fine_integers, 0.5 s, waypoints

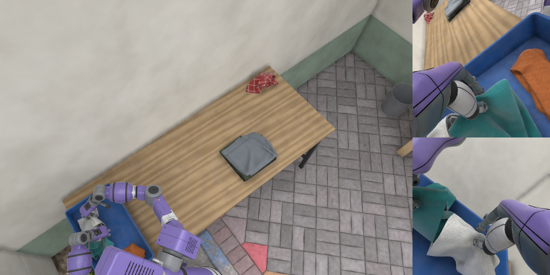R 639 -165 164, 13 9 -99, 53 83 15, 0, tips 19 44 123, 24 61 127, 3 57 125, -12 52 122. L 507 -78 157, 15 13 -98, 52 83 20, 4, tips 15 -41 123, 21 -60 125, 4 -59 125, -13 -55 122. Base. Camera -205 -77 1983, 19 -39 -90, -94 -35 -5
63852,-16460,16408,8549,29132,1932,0,1941,4411,12262,2409,6144,12670,321,5679,12478,-1238,5207,12196,50730,-7806,15732,8476,28982,2625,365,1480,-4089,12309,2078,-6004,12541,359,-5904,12482,-1274,-5483,12230,0,0,0

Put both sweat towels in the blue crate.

60565,-21587,9069,8585,29282,1337,0,2085,7707,10306,1908,3433,11474,434,4715,11991,-1236,5269,12186,47481,-12914,8513,8481,29078,2046,0,2070,-7565,10331,1976,-3596,11459,470,-4807,11980,-1251,-5418,12166,-4,-12,0
